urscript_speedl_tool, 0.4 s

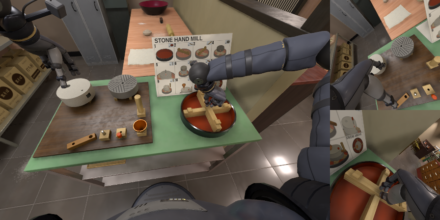R 219 441 386, 0 100 0, 99 0 16, 3, tips 15 36 125, 24 53 126, 6 55 125, -10 40 66, -21 39 59. L -323 251 339, 8 97 -25, 28 -26 -92, 96, tips 15 12 123, 23 -106 124, 6 -106 125, -10 -40 66, -21 -39 60. Base. Head -7 52. Camera 527, 0 78 62, 100 0 0

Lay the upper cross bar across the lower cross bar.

speedl(in_tool([0.000, 0.000, 0.032, 0.00, 0.00, 0.00]), a=5) # right
rq_move(255) # right
set_thumb([0.001, 0.018, -0.006]) # right
set_index([-0.001, -0.008, -0.004]) # right
set_middle([0.000, -0.009, -0.004]) # right
set_ring([0.000, 0.000, -0.003]) # right
set_little([0.000, 0.000, 0.000]) # right
speedl(in_tool([0.000, 0.000, 0.000, 0.00, 0.00, 0.00]), a=5) # left
rq_move(0) # left
set_thumb([0.000, 0.000, 0.000]) # left
set_index([0.000, 0.000, 0.000]) # left
set_middle([0.000, 0.000, 0.000]) # left
set_ring([0.000, 0.000, 0.000]) # left
set_little([0.000, 0.000, 0.000]) # left
set_base([0.000, 0.000, 0.000])
set_head([0.00, 0.00])
